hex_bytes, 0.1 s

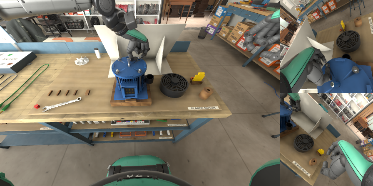R 321 135 247, 0 100 1, -21 -1 98, 11, tips 17 28 106, 18 65 107, 7 43 74, -10 40 66, -21 39 60. L -4 232 379, 0 100 0, -79 -1 -61, 8, tips 18 -30 107, 18 -64 108, 6 -43 74, -10 -40 66, -21 -39 60. Base. Head -2 43. Camera 411, 0 78 63, 100 0 0

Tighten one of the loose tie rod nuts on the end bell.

800800800800800800E2A8008008008008008008008008008008008008008008008008008008027FF80CF73800800800807822802800800800800800800800800800800800800800800
